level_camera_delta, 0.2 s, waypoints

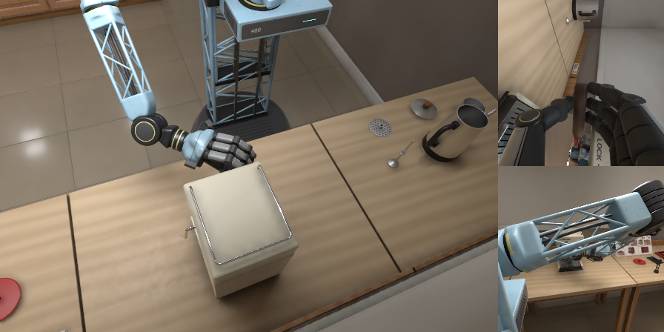R 34 756 446, 94 18 -28, 17 -98 -5, 17, tips 0 -22 175, 30 18 178, 0 17 177, -30 17 177. Base. Camera 958, 5 86 51, 100 -6 0

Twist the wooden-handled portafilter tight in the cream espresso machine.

R483499503500485500485t500530485i500483493m500486494r500488496 B500500500
